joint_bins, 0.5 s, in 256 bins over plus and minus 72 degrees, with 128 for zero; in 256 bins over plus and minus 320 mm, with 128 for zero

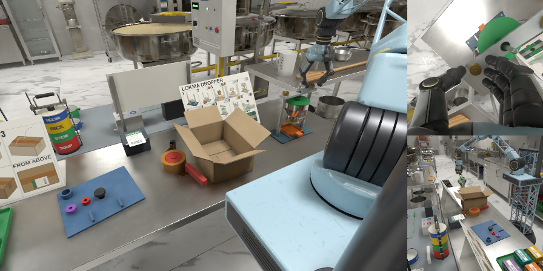R joints 64 44 30 85 -25 58 -77, 600 -536 1069, 0 -1 -100, 65 76 -1, 39, tips 0 -32 176, 30 29 178, 0 30 178, -30 29 178. Torso joints 588. Camera -86 406 1470, 74 -37 -56, -46 -89 -3

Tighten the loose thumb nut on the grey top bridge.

138 133 144 129 113 131 62 59 128 129 128 128 127 128 128 128 128 128 127 128 128
